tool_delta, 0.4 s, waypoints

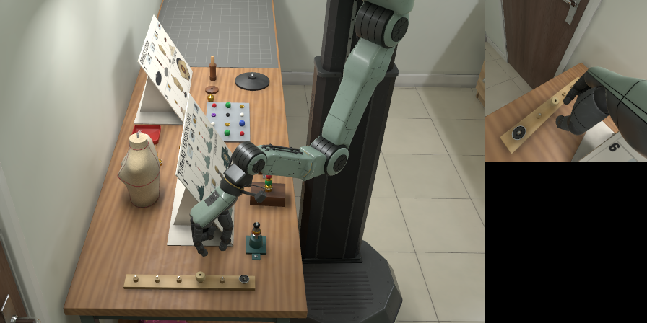R -61 1063 1016, 7 98 -16, -93 1 -36, 17, tips 19 31 148, 20 82 150, 8 52 89, -14 48 79. Base. Camera 1163, 1 61 80, 100 -2 0

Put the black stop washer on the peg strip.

R465418466505533488501t500501500i500500500m500500500r500500500 B500500500
